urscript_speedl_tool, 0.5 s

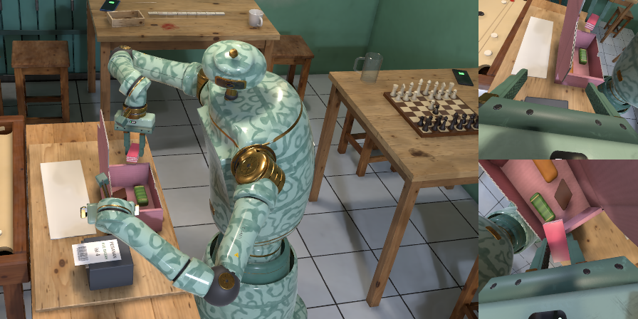R -183 1105 1594, 3 99 -12, -99 5 10, 31. L -209 1079 1286, -19 58 80, 97 -1 24, 110. Base. Camera 1248, 7 57 82, 99 -12 0

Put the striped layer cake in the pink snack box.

speedl(in_tool([0.190, -0.071, 0.054, 0.11, -0.02, -0.63]), a=5) # right
rq_move(186) # right
speedl(in_tool([0.000, 0.000, 0.000, 0.00, 0.00, 0.00]), a=5) # left
rq_move(0) # left
set_base([0.000, 0.000, 0.000])
